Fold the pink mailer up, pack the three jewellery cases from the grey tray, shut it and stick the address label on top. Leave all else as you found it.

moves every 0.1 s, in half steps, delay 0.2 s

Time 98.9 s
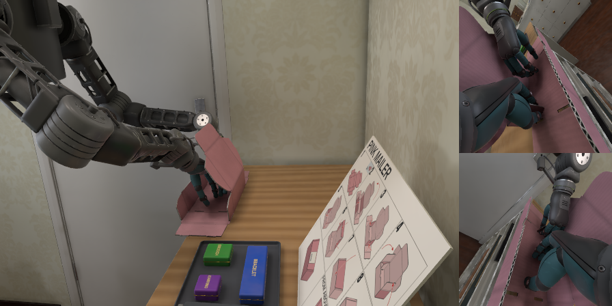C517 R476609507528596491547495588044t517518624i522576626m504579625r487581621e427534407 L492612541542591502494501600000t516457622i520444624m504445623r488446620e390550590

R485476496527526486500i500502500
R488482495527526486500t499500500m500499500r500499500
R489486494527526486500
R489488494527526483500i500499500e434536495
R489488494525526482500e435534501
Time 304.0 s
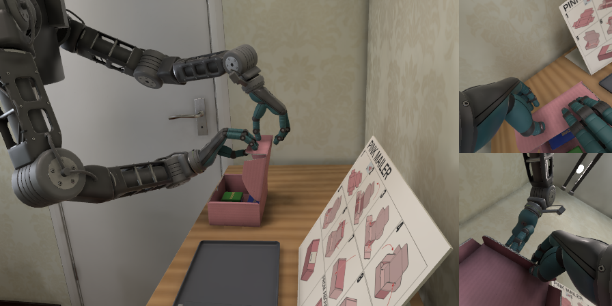C517 R509569486596526494525403498000t515540623i522554625m504555623r487554623e409555415 L520566500480598504404480519033t515477624i521429625m504428625r488429622e435516560

Rt500498500i501502500m500502500r500502500 L497504500500500503500t501486497i500507499m500504499e506488502
R498500499t500493500i501505500m500506500r500508499 Lt500503501i500497501m500499501e506490502
R484498500t500493501i499508500m500509501r500509499 L496506502t500507502i501496501
R469496500t500493500i498507500m500508501r500508499 L494508501t500509502i500495501r500501500e504494508
R459496503t499494501i498505501m500504501r500505500 L492508501t500505501i500498500
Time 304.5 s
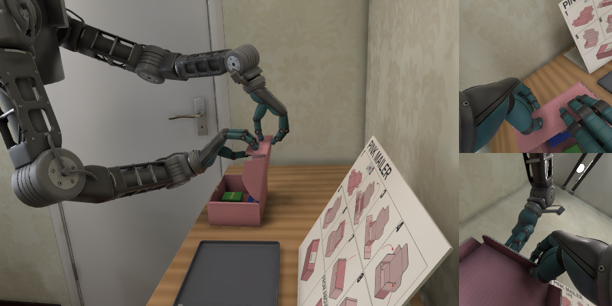C517 R509569486596526493526403498009t516535623i525559625m504560624r487560622e409555415 L519566500478597504404477519023t515471623i521434625m504432625r488430622e437513561

R457494501i498503501 L493506502500500500500
R441486496499498504500i498502500 L493508502t500498500i500501500
R428482487500498510500t500497500i498502500m500502500r500502500 L494508501
R436490468499496520500t500498500 L494510501t499495500
R457502452501494527500t500497500i500502500m500503500r500502500 Li500501500
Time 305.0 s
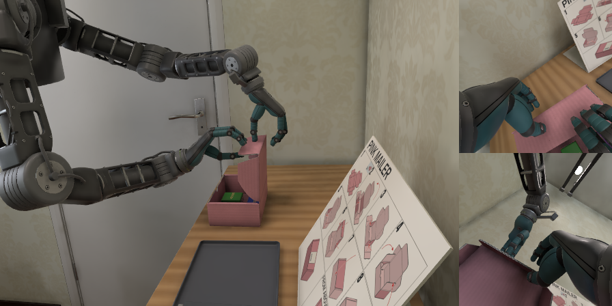C517 R494566485595529494529404499024t515527624i521566625m504566625r487567622e401555409 L518567500477597504405477519035t515481625i521431626m504431625r488431622e437513563

R472510440502494533500 L497508500t500491498i500503499m500502499
R474514440500494534500t500498500i500502500m500502500r500502500e474464424 L497508500500500497500t500494499i500500499m500501500
R475514443500492534500t500498500i500502500 L496510502t500494499i500499500
R476514441499492533500t500497500i500503500m500502500r500502500 L496510502t500498499i500499500m500499500
R476514441500494534500t500498500 L496510502t501493499i500502500m500501500
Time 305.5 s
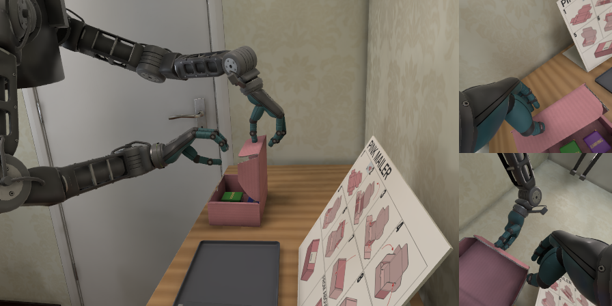C517 R486569473586552499552414500029t515525624i521569625m504569625r487570622e392547390 L517568500478597504404477518030t515477624i521433625m504432625r488431622e436514564

R476516444500494534500t500498500i500502500m500502500r500502500 Lt501488498i500506499m500502499
R480514449499494530500 L497508500500500497500t501483497i500508499m500504499r500503500
R483512458498494524500i500501500m500502500 L497508500t501492498i500503499m500501499r500506500
R489508470500496518500 L496508502t500506501i500495501m500498501r499500500
R491504480500498513500 Lt500509502i500494501r500498500
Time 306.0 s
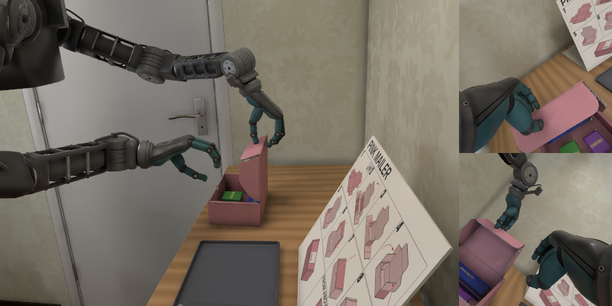C517 R480573459568574503573432505035t515522624i521572625m504572625r487572622e391534375 L517569500479598504404478519018t515468623i521437624m504434624r488432622e436514564

R495502491 Lt500508502
R498502496500500503500 Lt500504501i500498500
hold
Lt500499500i500501500
Lt500497500
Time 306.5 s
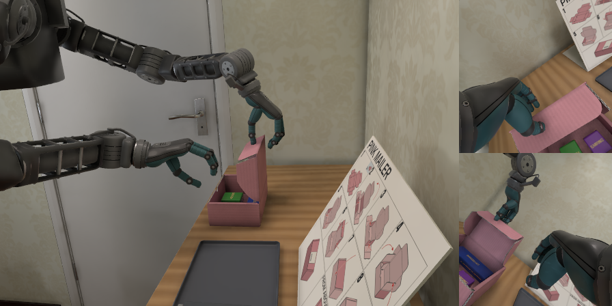C517 R478575456561579505579438505036t515522624i521572625m504573625r487573622e391530371 L516569500479598504404478518033t515479625i521431625m504432625r488431622e435515565

Lt500496500
Re510496498 Lt500495500
Re530486491 Lt500494500
Re550478487 Lt500494499
R500500500e557474487 Lt500494499
Re556474489 Lt500494499
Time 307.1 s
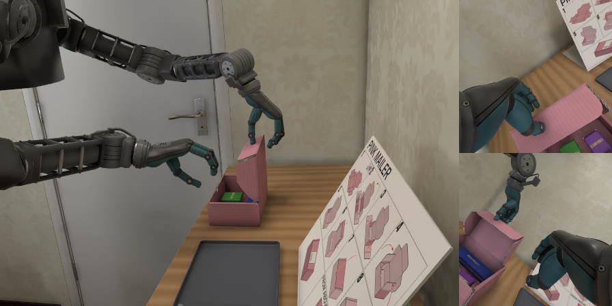C517 R478575456562579504579438505036t515522624i521572625m504573625r487573622e396528370 L516569500479598504404478518031t515478625i521432625m504432625r488431622e436514565

Re553474492
Re549476494
Re547476497
R499500502e543478499
R499500502e541478500
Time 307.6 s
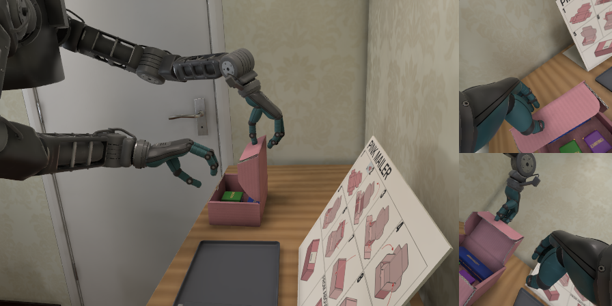C517 R478575455562579504578438505036t515522624i521572625m504573625r487573622e409521368 L516569500479598504404478518027t515474624i521432625m504432625r488431622e436515565

Re540478502
Re540478502
Re536480504
Re536480504
Re535480505 Lt499498500
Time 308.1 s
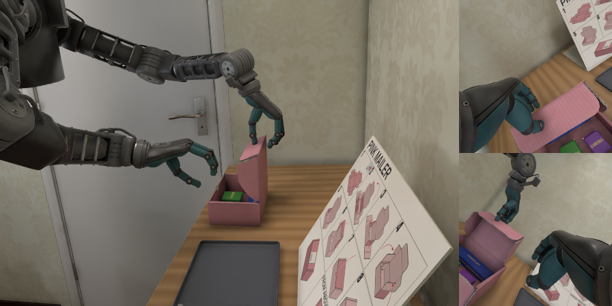C517 R478575455562579504578438505036t515522624i521572625m504573625r487573622e419516368 L516569500479598504404478518027t515474624i521432625m504432625r488431622e436515565

R499500502e535482508
Re535480508
Re534482510
Re534480510
Re535480511
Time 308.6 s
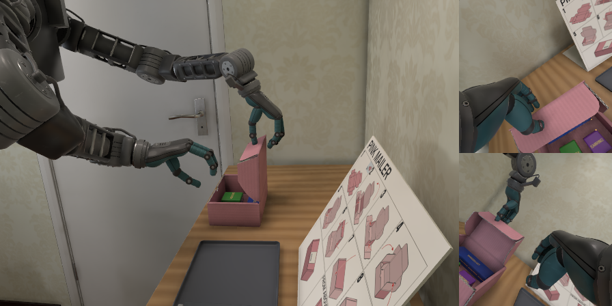C517 R478575455562579504578438505036t515522624i521572625m504573625r487573622e428511370 L516569500479598504404478518027t515474625i521432625m504432625r488431622e435515565

Re534480512
Re527484512 Lt500499499
L499506502
hold
Lt500499500
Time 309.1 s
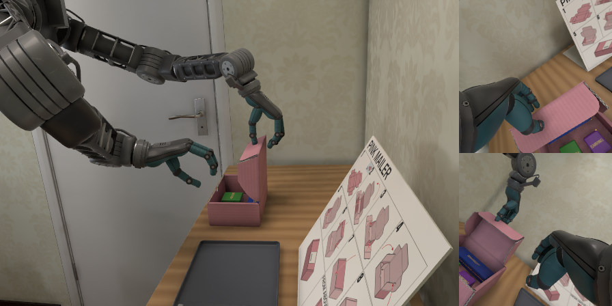C517 R478574455562579504578438505036t515522624i521572625m504573625r487573622e435507373 L516569500479598504404478518027t515474624i521432625m504432625r488431622e435514565

hold
R502500501500498500500
R516506493496490507500
R537514484493478518500
R550518477491472524500
R552520478491470524500
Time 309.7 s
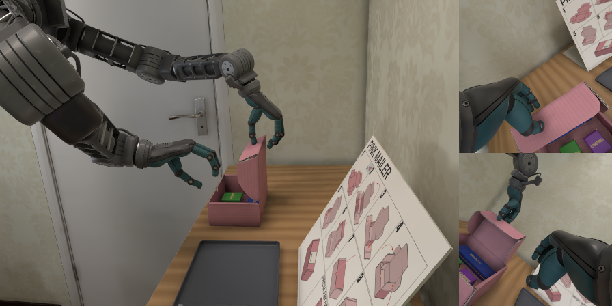C517 R482577454555583507582445515036t515522624i521572625m504573625r487573622e433503370 L516569501479598504404478518028t515475624i521432625m504432625r488431622e435514565

R551520480491470524500 Lt500497501
R550520477490470525500
R550518477490468525500
R551518480491468524500 Lt500497500
R551520480491470524500
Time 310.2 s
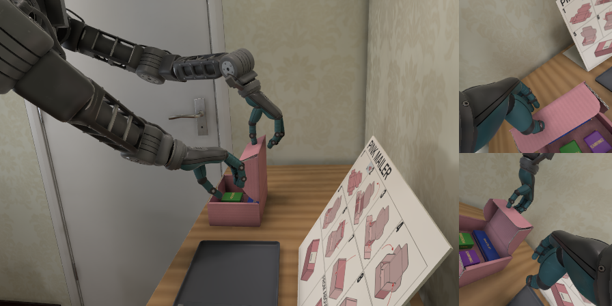C517 R495582448533594511584465541036t515522624i521572625m504573625r487573622e429493365 L516569500479598504404478519028t515475625i521432625m504432625r488431622e435514565

R550522484491470524500t500499500r500501500 Lt500497499
R549524491494468523500e548476527
R548526501496466520500i500501500e567470542
R547526515501464514500
R544530528505464509500t500499500m500501500
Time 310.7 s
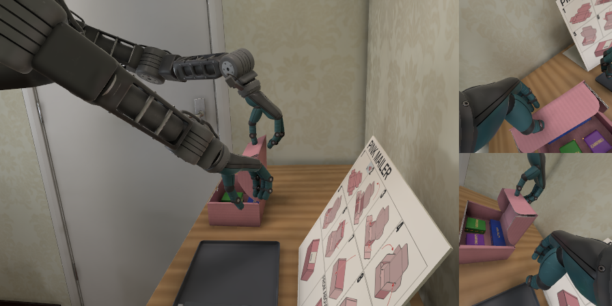C517 R505588445513598512576482563036t515521624i521572625m504573625r487573622e438487369 L516569501479598504404478518027t515474624i521432625m504432625r488431622e435514565

R539536540509464508500 Lt499499499
R536538548512462505500t500499500i500501500r501501500
R534538554513462506500
R534538556512464507500r500501500
R532538568514466511500 Lt500499500
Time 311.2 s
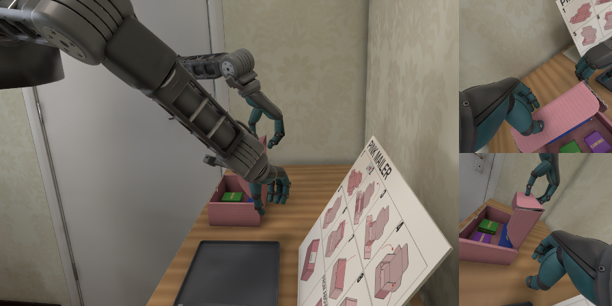C517 R515596455502598522552480583038t514520624i521574625m504574625r488574622e454491386 L516569500479598504404478519027t515474624i521432625m504432625r488431622e435514565

R524540577514470517500
R516536581512474520500 Lt500499501
R512530577509480520500e516568612
R507528573508484519500e501576609
R491526583506488515500e494568601
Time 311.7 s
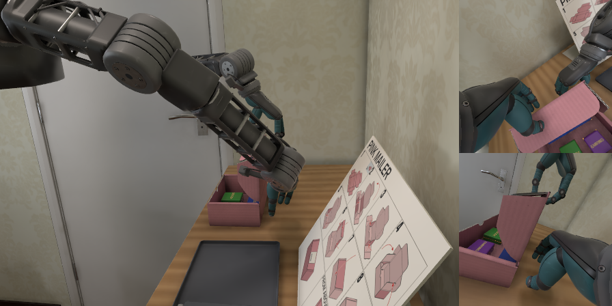C517 R521605477479593531532476592039t514520624i521574625m504574625r487575622e463506414 L517569500479598504404479519028t515475625i521432625m504432625r488431622e435514565

R480522590504492511500
R483514561
hold
R501502498500500500500t501499500
hold
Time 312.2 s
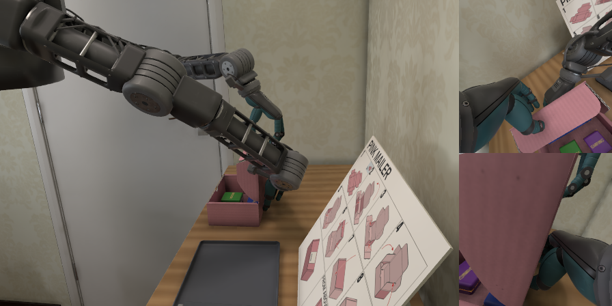C517 R518609491471590532529476593039t514520624i521574625m504574625r487575622e462517431 L516569501479598504404478518028t515475625i521432625m504432625r488431622e435515565

R500500503
hold
L496508502500500497500t500497499
L478514505499500486500
L458522510496498473500t500497499
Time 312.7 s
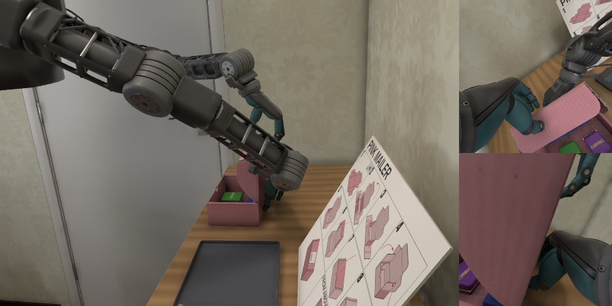C517 R518609491471590532529476593040t515519624i521574625m504574625r487575622e461517432 L516569501480598504404480518028t515475624i521432625m504432625r488431622e435515565

L443528515494498466500m500501500r500501500
L442530514494498464500
L443528513492498462500
L444534511494498464500i500501500r500503500
L447542511492500465500t500500501r500502500
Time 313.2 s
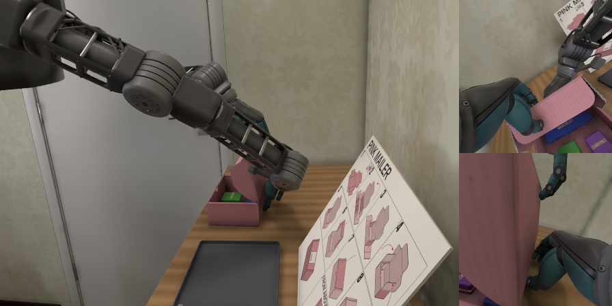C517 R518609491471590532529476593040t515519624i521574625m504574625r487575622e461517432 L505574503507600499402507517026t515473624i521432625m504432625r488432622e424526582

L451548509492500465500t500501501i500499500m500499500r500499500e438544537
L457552508494500464500t500501501r500497500e437542526
L462554508494500464500t500501500i500498500m500498500r500496500e435544516
L466554506494500464500e434546505
L472552506494500464500i500499500e439544499
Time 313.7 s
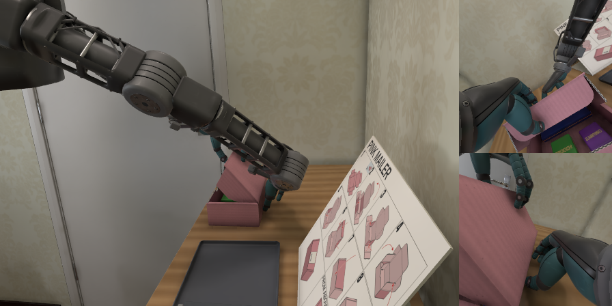C517 R518609491471590532529476593040t515519624i521574625m504574625r487575622e461517432 L495584505536593494408537516032t515477625i521430625m504430626r488430622e408537590

L479544503495500468500t501498499m500500499
L486536501496500473500t501497499
R500500500 L492526501495500481500t501496499
L494518501496500486500i500502500r500504500
L497510500t501490499i500505499m500502500r500505500
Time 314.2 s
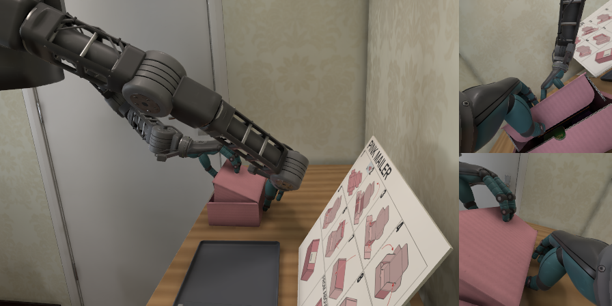C517 R518609491471590532529476593040t515519624i521574625m504574625r487575622e461517432 L491593506558581490421559514037t515480624i521428626m504428625r488429622e397545589

L500506500500500497500r500501500
Lr500502499
Lr500502499
hold
Lt500493498r500501500
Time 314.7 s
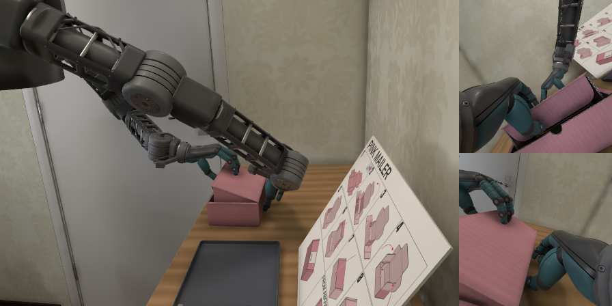C517 R518609491471590532529476593040t515519624i521574625m504574625r487575622e461517432 L490594506561579489423562514034t515478625i521429625m504429625r487431622e395546589

L500502500500500503500m500502500
L500502500501500514500
L500500500506502528500t500495500i500503500
L502498501506504536500t500499500i500501500m500501500
Rt500501500 L499500502508504538500t500501500i500499500m500499500r500499500
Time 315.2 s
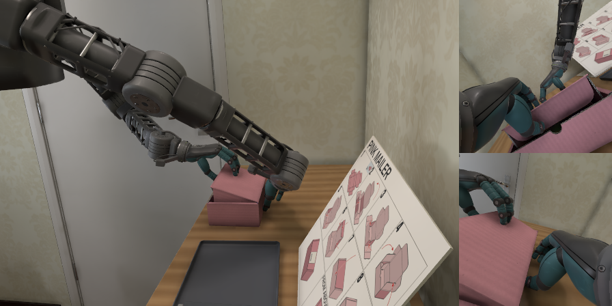C517 R518609491471590532529476593040t515519624i521574625m504574625r487575622e461517432 L490595506554584490418555515033t515477624i521430625m504428625r487431622e397544590

L499500502508502538500
L498500499508500538500t500498500i500499500r500498500e546470501
Rt500499500 L500500500507500539500t500499500i500499500m500500499r500497500
Rt500499500 L498502499507500539500t501499500i500498500m500499500r500496500
L498504499507500539500i500498500r500497500
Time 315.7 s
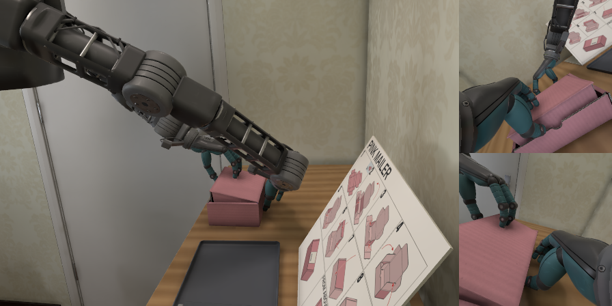C517 R518609491471590532529476593039t515520624i521574625m504574625r487575622e462517432 L489595506524597496405525519042t514483625i521427626m504425625r487429622e407537591

L498506499508500538500t501499499i500498499m500499500
L498516499506500536500
L498524499505500532500
L498520499503500521500t500501500
hold
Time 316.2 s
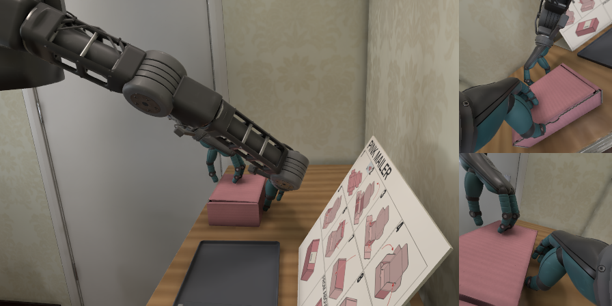C517 R518609491471590532529476593040t515519624i521574625m504574625r487575622e462517432 L487597507493600501402493519043t515481624i521423625m504424625r487426622e416533586

L494510501i500500501
hold
Li500501502m500500501
hold
R499498494 L493508502m500501500
R504482470498504496500 L495494503i501500500e506492505
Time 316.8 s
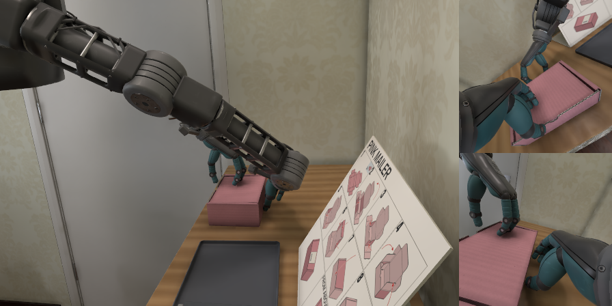C517 R518609491471590532529476593040t515519624i521574625m504574625r487575622e462517432 L488597506491600502402491520042t515482624i521425626m504424625r487426622e416533585

R508462440496510492500 L496478502t500499500i501501500r500499500e508486509
R505448421496514486500 L506464505500502500500i500502499
R492446421494514482500 L514462511
R478448423492514481500 L522468523500504497500i499502499r500501500
R471448416491520480500 L528476529498504496500t500494500i500504500m500501500
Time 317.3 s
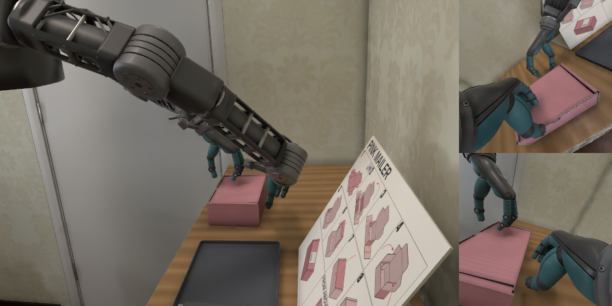C517 R518599475484594531535476590040t515519624i521574625m504574625r487575622e463503409 L489591509490600502403490521041t515481624i521426625m504425625r487425622e418530588

R465452414491526482500 L534482534498504496500t500499500i500499500r500503500
R458460419492532488500 L536488538498506496500t500495500i500502500
R456468427492534491500t500501500i500499500 L538488539499506494500i500502500m500504500r500503500
R455474435494538495500 L538490539499506494500
R454478439495538496500t500502500r500499500 L538492536498506496500t500497500i500503500m500504500r500503500
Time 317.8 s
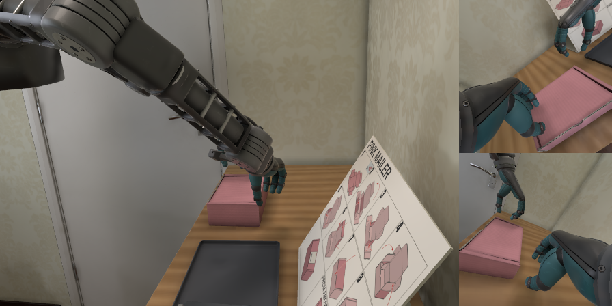C517 R511589456502597525553478582040t515519624i521574625m504574625r487575622e449488380 L497587516494600501403494525034t515477624i521429625m504427625r487429622e418526592

R457480439494538498500t500501500m500499500 L538492539498506496500t499500500i500500501m500499500
R459480440493538496500 L538490539499506494500t500495499i500502500m500501500r500503500
R459480440493538496500 L536490538t499500500i500501500e505480512
R458480437495538496500 L536492538498504496500t500496499i500503499r500503500
R465480435495538496500 L538492539498506496500t500498501i500504500m500504501
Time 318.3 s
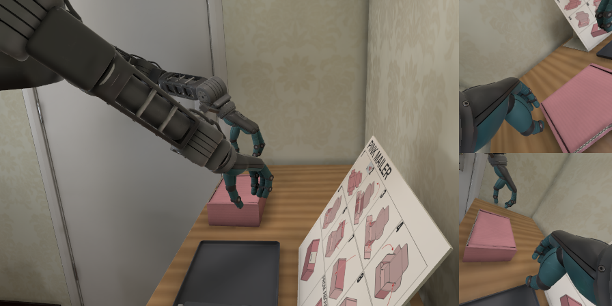C517 R500584440513598517577479561037t515521624i521573625m504573625r487574622e430485364 L506585526498600500405498530027t515473624i521432625m504430625r487432622e419523595

R473480429497538495500 L536492538498506496500i500504500r500504500
R489478419498538490500 L538490536499506494500t500498501i500504500m500505500
R507478407500536487500 L539490537499506494500t500496500i500504500m500506500r500503500
R526478402501532486500 L536492538498506496500t500496499i500502500m500502499r500502500
R539478400503528484500 L538490536498506496500t500499500m500502500
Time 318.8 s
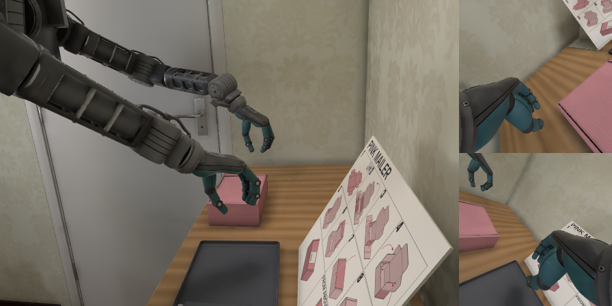C517 R496578420524597509591475533037t515521624i521573625m504573625r487574622e412483356 L516583535502600499406502535019t515470625i521437625m504436625r487437622e420519597

R541478399503528484500 L538490539499506494500t500497499i500501499m500501499r500502500
R539480402503526484500 L538490536499506494500t500501500i500501500m500501500
R536482413503524487500 L532494534498504496500t500499500r500503500
R530486429502520488500 L525494526t500494499i500503500m500501500
R522490451502514491500 L519496518500502497500t500497500i500503500m500504500
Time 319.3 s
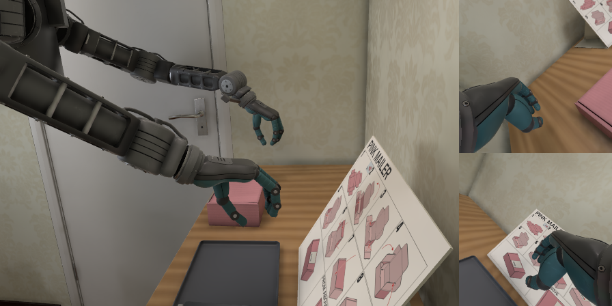C517 R507572394538592503592461509037t515521624i521573625m504573625r487574622e404482354 L526580545505600497408506539014t515468624i521439625m504438625r487440622e422516597

R511494470502508494500 L511496512t500497499m500501500
R507496485 L505500507t500502501i500500501
R504498493498502499500 Lt500499500i500501500m501500500
L502500501t500502501m500501500
Lt500497499i500503499
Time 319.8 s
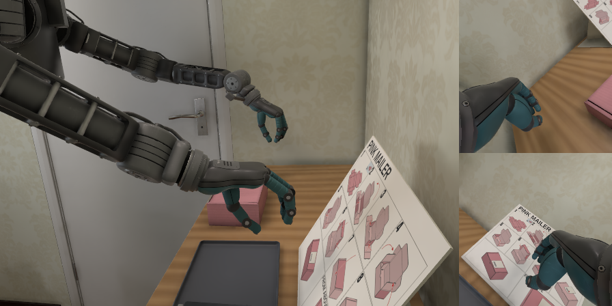C517 R509571388542591502591458503037t515521624i521573625m504573625r487574622e403482354 L528580548506600497409507540010t515465624i521441626m504439625r487441622e423516596

L500500500t500501500i500501500
Lt500497500i500502500
Lt501492497i500504498m500502499 B498501498
Lt501485495i499508497m500504499 B490505486
Lt499503501i500498501m500501501 B476511468
Lm500500501 B462516450
